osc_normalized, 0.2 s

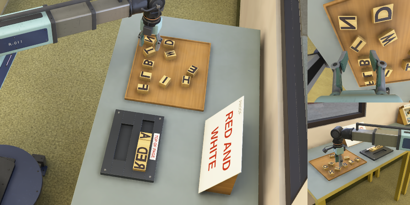R 625 382 70, 0 0 -100, 98 -19 0, 54. Camera 770 -988 1439, -5 62 -78, 99 15 6

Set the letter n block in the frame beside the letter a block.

[-0.031, 0.219, -0.030, 0.009, 0.009, -0.037, -0.12]
